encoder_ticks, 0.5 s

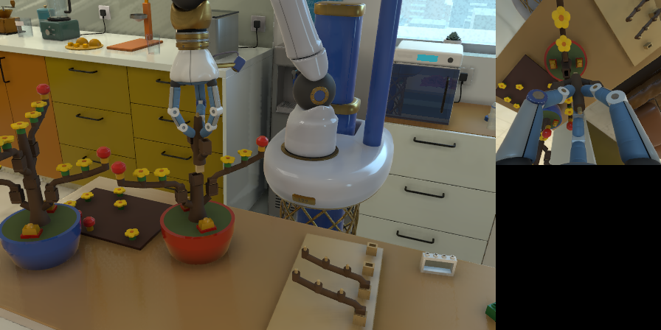R joints 59 18 52 94 -8 71 -26, 489 -109 282, 9 9 -99, 94 33 11, 12, tips 0 -14 146, 11 6 146, -12 7 146. Torso joints 504. Base. Camera 1198 289 585, -84 -35 -42, -39 92 1
2724,2248,2637,3115,1952,2856,1747,12,0,-14,146,11,6,146,-12,7,146,504,0,0,2048

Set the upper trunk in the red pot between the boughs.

2752,2240,2633,3132,1959,2853,1699,0,0,-3,141,-2,-2,139,2,-2,138,504,0,0,2048
